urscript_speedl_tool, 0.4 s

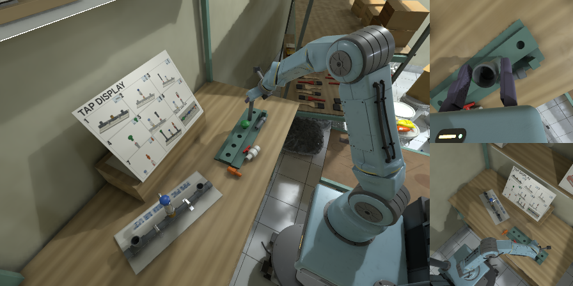R 165 567 773, -32 84 44, 81 -1 59, 43. Camera 723, -3 76 65, 100 4 0

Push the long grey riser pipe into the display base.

speedl(in_tool([0.000, -0.008, 0.005, 0.00, 0.00, 0.00]), a=5)
rq_move(104)
